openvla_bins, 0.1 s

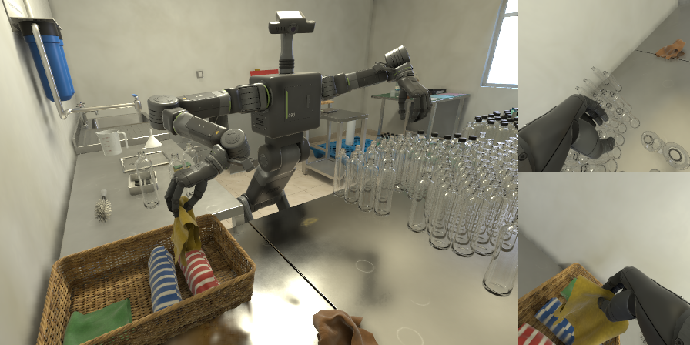R -194 99 694, -33 93 16, -74 -15 -66, 0, tips 17 47 121, 20 61 126, 3 57 125, -13 53 122, -28 55 109. L 530 -196 975, 4 92 38, -32 -35 88, 31, tips 15 -24 125, 21 -70 126, 4 -70 126, -13 -71 121, -28 -73 109. Base. Camera 604, -4 -92 -38

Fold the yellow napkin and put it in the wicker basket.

115 129 129 126 129 132 0 128 128 128 128 128 128 128 128 128 128 128 128 128 128 128 128 128 128 128 128 128 84 128 128 128 128 128 128 128 128 128 128 128 128 128 128 128 128 128 128
